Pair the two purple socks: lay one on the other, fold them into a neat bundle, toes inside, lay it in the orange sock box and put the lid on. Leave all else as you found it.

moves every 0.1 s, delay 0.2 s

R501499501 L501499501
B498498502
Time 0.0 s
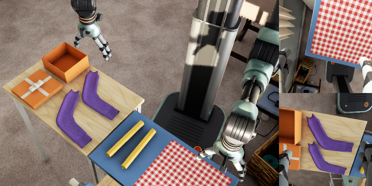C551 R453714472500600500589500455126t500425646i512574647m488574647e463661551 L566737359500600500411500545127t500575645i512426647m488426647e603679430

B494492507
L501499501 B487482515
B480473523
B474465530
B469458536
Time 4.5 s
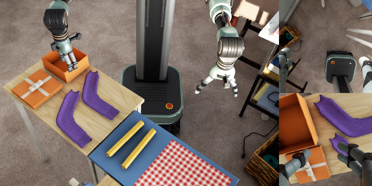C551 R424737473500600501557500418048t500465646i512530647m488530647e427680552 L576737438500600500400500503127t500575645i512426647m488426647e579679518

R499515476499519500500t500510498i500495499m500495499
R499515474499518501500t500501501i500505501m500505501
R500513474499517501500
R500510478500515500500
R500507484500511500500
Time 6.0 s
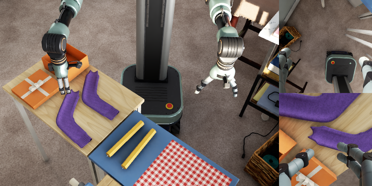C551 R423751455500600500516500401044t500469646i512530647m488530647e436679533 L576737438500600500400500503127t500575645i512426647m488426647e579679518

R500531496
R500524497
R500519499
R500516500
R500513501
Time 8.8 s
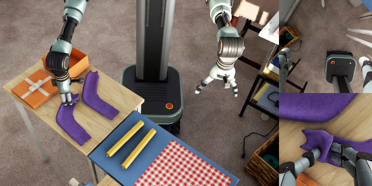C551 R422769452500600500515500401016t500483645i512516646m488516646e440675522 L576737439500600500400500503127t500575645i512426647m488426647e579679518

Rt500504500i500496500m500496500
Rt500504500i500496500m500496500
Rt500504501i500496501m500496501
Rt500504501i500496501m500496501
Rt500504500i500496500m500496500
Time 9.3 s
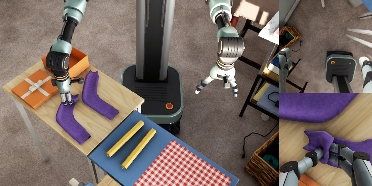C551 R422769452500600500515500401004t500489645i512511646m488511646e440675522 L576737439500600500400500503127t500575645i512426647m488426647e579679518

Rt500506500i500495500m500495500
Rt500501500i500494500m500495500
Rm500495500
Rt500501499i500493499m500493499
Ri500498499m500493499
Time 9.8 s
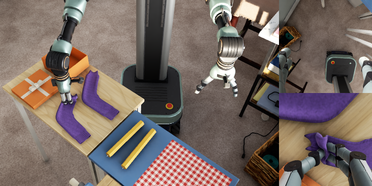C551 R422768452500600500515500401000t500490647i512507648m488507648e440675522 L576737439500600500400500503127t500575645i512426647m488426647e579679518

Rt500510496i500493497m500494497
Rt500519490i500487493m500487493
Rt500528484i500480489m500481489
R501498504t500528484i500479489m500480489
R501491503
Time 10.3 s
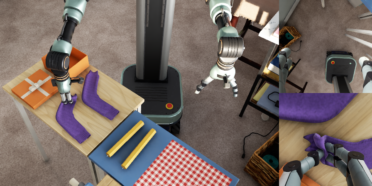C551 R422768452500600500515500401000t500491646i512505647m488506647e440675522 L576737439500600500400500503127t500575645i512426647m488426647e579679518

R502480496499499500500
R505470486498497500500t500526485
R510462477497496500500
R512458470497496501500
R513456467496496501500
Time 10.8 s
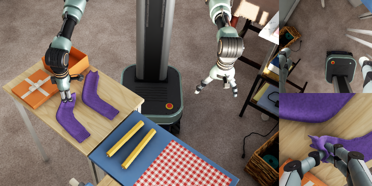C551 R424760449500600499518499402000t500492646i512505647m488505647e440676523 L576737439500600500400500503127t500575645i512426647m488426647e579679518

R513455466496495500500
R512456467496495500500
R513454467496495500500
R513457469496496501500
R512457469496496501500
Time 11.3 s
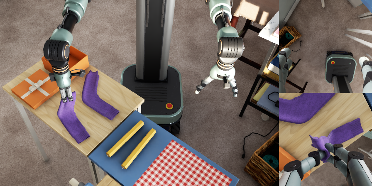C551 R430737431499600491526492404000t500492646i512505647m488505647e444670513 L576737438500600500400500503127t500575645i512426647m488426647e579679518

R510464474497496500500
R507473482498497500500
R504481491498498500500
R502484496
R500485499 L500499502
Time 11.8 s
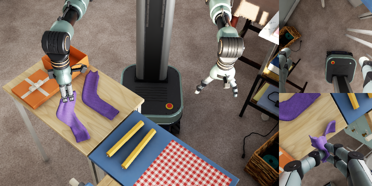C551 R435720417499599486532487406000t500492646i512505647m488505647e446663505 L576737438500600500400500503127t500575645i512426647m488426647e579679518

R500484501
R500485501
R500487501
R500491501
hold
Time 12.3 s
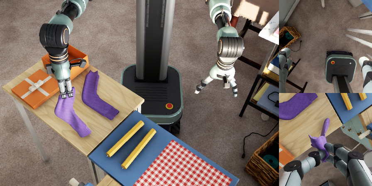C551 R435712416500599485532486406000t500492646i512505647m488505647e446662504 L576737439500600500400500503127t500575645i512426647m488426647e579679519

hold
hold
hold
hold
R501498503
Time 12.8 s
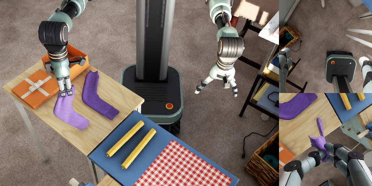C551 R435711416500599485532486406000t500492646i512505647m488505647e446662504 L576737439500600500400500503127t500575645i512426647m488426647e579679519

hold
hold
hold
hold
hold
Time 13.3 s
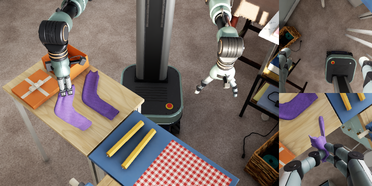C551 R435711417500599485532486406000t500492646i512505647m488505647e446663504 L576737439500600500400500503127t500575645i512426647m488426647e579679519

hold
hold
hold
hold
hold
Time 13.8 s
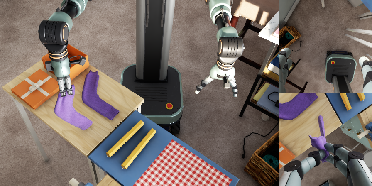C551 R435711417500599485532486406000t500492646i512505647m488505647e446662504 L576737439500600500400500503127t500575645i512426647m488426647e579679519

hold
hold
hold
hold
R501498501
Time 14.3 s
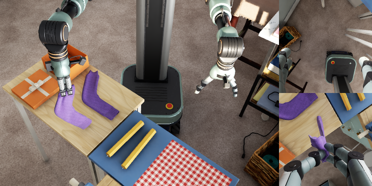C551 R435711417500599485532486406000t500492646i512505647m488505647e446662504 L576737439500600500400500503127t500575645i512426647m488426647e579679519

R503493503
R507488505501500500500
R512487507
R516489508501501500500
R521494510
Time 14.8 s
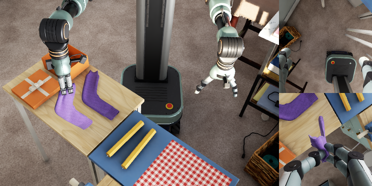C551 R438707418500599486532487406000t500492646i512505647m488505647e447663504 L576737439500600500400500503127t500575645i512426647m488426647e579679519

R524497512501501500500
R528499514502500500500
R531499515502501500500
R530499515
R527499513
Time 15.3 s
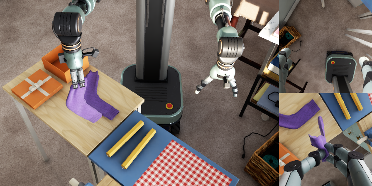C551 R449706423499599488531489406000t500492646i512505647m488505647e455668508 L576737439500600500400500503127t500575645i512426647m488426647e579679519

R522501511501500500500
R517503510502500500500
R512505508
R509506506
R503508507
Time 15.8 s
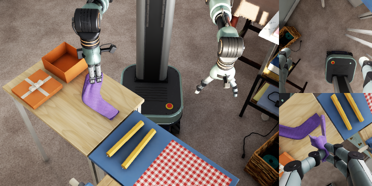C551 R461707429499600490530491405000t500492646i512505647m488505647e464671511 L576737439500600500400500503127t500575645i512426647m488426647e579679518

R499511512
R494517519
R491525526
R489531531
R488533532500498500500
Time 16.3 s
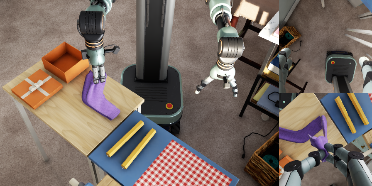C551 R461716436499600490530491405000t500492646i512505647m488505647e463677519 L576737439500600500400500503127t500575645i512426647m488426647e579679518

R488536533500497500500
R488536532500497500500
R489538533500497500500
R489537532500497500500
R490535531501498500500
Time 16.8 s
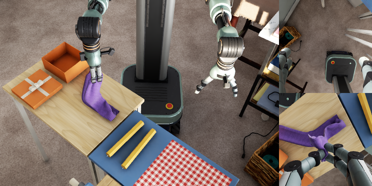C551 R455732451500600490534491406000t500492646i512505647m488505647e458685537 L576737439500600500400500503127t500575645i512426647m488426647e579679518

R490532529502500500500
R491528526503502500500
R491528526504504500500
R491527526504504500500
R491527526504504500500
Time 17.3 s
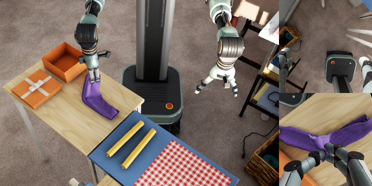C551 R450751467500600494533495406000t500492646i512505647m488505647e454687550 L576737439500600500400500503127t500575645i512426647m488426647e579679518

R491526525504504500500
R492523521503504500500
R495519515
R498514509
R499507504
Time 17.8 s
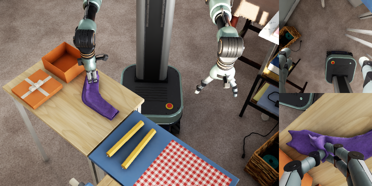C551 R446763478500600500527500404000t500492646i512505647m488505647e451688555 L576737439500600500400500503127t500575645i512426647m488426647e579679518

hold
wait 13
Rt500524486i500481490m500482490
Rt500512493i500492495m500493495
Rt500495498i500507499m500507499
Rt500487500i500514500m500514500
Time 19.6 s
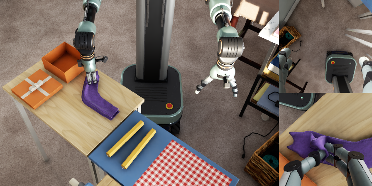C551 R445766479500600500527500404000t500492645i512506647m488506646e451688556 L576737439500600500400500503127t500575645i512426647m488426647e579679518

Rt500485501i500515501m500515501
Ri500512501
Rt500496500i500505500m500505500
Ri500501500m500501500
R501497501t500494500i500506500m500506500
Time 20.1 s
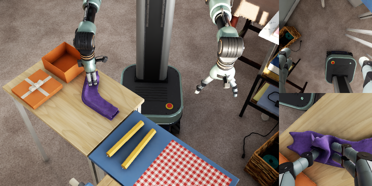C551 R445766479500600500527500404025t500478645i512521647m488521647e451688556 L576737439500600500400500503127t500575645i512426647m488426647e579679518

R501493501t500492500i500507500m500507500
R500486500t500493500i500507500m500507500
R500477499
R499470493500501500500t500495500i500506500m500506500
R498467481500502500500
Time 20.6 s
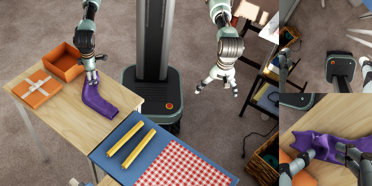C551 R446761479500600500527500404039t500471645i512527647m488527647e450688557 L576737439500600500400500503127t500575645i512426647m488426647e579679518

R497470471500502500500
R498476470501502500500
R498481474
R499487483500501500500
R499492490
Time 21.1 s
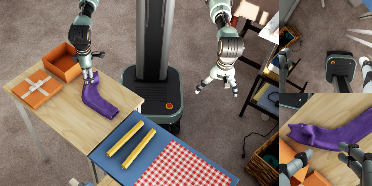C551 R444747465500600501524501403048t500467645i512532647m488532647e449686545 L576737438500600500400500503127t500575645i512426647m488426647e579679518

hold
hold
R500499501
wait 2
R501504501
R501511501
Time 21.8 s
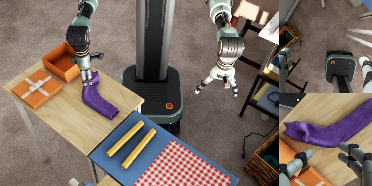C551 R444746463500600500524500403048t500467645i512532647m488532647e449685543 L576737439500600500400500503127t500575645i512426647m488426647e579679518

R502522501
R502530501
R503532501
R502528501
R502524501
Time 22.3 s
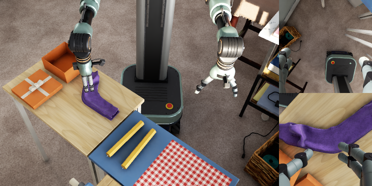C551 R445759463500600501524501403048t500467645i512532647m488532647e451685541 L576737439500600500400500503127t500575645i512426647m488426647e579679518

R501520501
R500516501
R500512501
R500506501
hold
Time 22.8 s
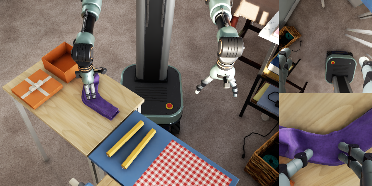C551 R445768463500600500524501403047t500467645i512532647m488532646e452685538 L576737439500600500400500503127t500575645i512426647m488426647e579679518

Rt500505500i500496500m500496500
hold
hold
Rt500505500i500495500m500496500
Rt500505500m500496500
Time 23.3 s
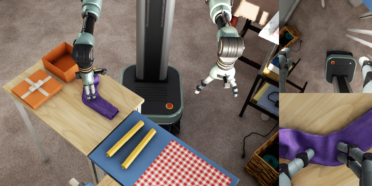C551 R445768463500600500524500403041t500470645i512528646m488529646e452685538 L576737439500600500400500503127t500575645i512426647m488426647e579679518

Rt500505500i500496500
Rt500505500i500496500m500496500
Rt500505500i500496500
Rt500505500i500496500m500496500
Rt500505500i500496500
Rt500504500i500496500m500496500
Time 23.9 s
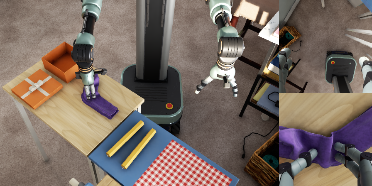C551 R445768463500600500524500403030t500477645i512523646m488524646e452685538 L576737439500600500400500503127t500575645i512426647m488426647e579679518

Rt500504501i500496501m500497501
Rt500504501i500496501m500497501
Rt500505500i500496500m500496500
Rt500506500i500495500m500495500
Rt500506500i500495500m500495500
Rt500505500i500495500
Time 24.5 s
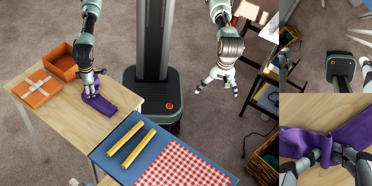C551 R445768463500600500524500403016t500485646i512517646m488518646e452685538 L576737439500600500400500503127t500575645i512426647m488426647e579679518

Rt500506500i500495500m500496500
Rt500506500i500495500m500496500
Ri500495500m500496500
Rt500501500i500495500m500496501
Ri500494499m500495500
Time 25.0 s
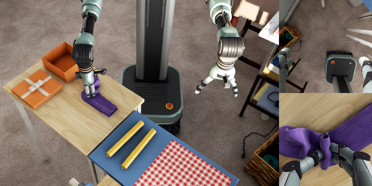C551 R445768463500600500524500403005t500491646i512512647m488514646e452685538 L576737439500600500400500503127t500575645i512426647m488426647e579679518

Ri500494499m500494500
Ri500493499m500494499
Rm500494499
Ri500496499m500493499
Ri500499499
Rt500508497i500494498m500495498
Rt500517492i500487494m500488494
Rt500525486i500480490m500482490
R500502503t500527484i500478489m500480489
R500500503m500481490
R500496502
R500491502i500480490
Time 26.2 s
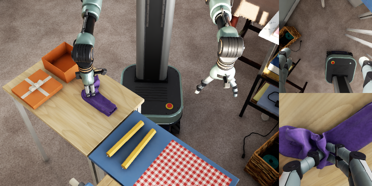C551 R445768463500600500524500403000t500491646i512507646m488508646e452685538 L576737439500600500400500503127t500575645i512426647m488426647e579679518

R502486500498499500500
R506482496495496501500
R511480492492492502500
R515477488489489503500
R516475486488488503500
